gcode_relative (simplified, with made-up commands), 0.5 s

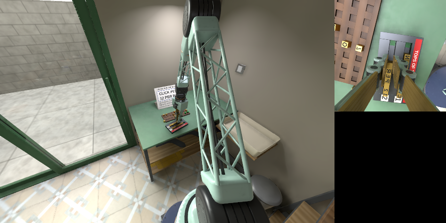R 701 -283 48, 0 0 -100, -99 -14 0, 13. Base. Camera 56 171 804, 68 -35 -64, -46 -89 0

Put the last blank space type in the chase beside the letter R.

G91 G1 X-0.8 Y3.1 Z-3.0 A0.0 B0.1 C0.0 S27.6
